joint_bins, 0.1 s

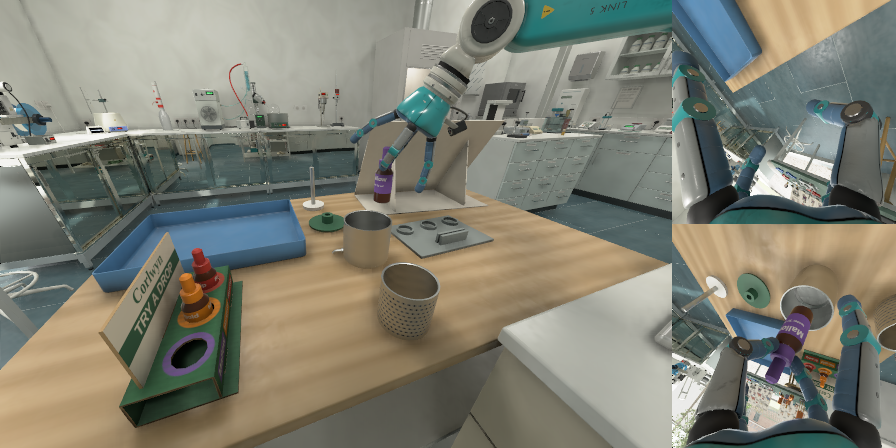R joints 63 79 -62 109 -89 54 92, 507 -297 205, 38 35 -85, -67 74 0, 18, tips 0 -16 123, 75 0 122, 0 15 123, -75 0 122. L joints 59 95 -70 135 -127 48 -97, 438 345 195, 61 -12 -78, -78 -21 -58, 66, tips 0 40 120, 96 0 109, 0 -40 120, -95 0 110. Torso joints 519. Base. Head -24 27. Camera 160 -37 293, 81 -36 -45, -41 -91 0

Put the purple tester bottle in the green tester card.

130 121 128 137 121 130 136 7 128 128 128 128 128 128 128 128 128 128 128 128 128 128 128 128 128 128 128 134 128 128 128 128 128 128 128 128 128 128 128 128 128 128 128 128 128 128
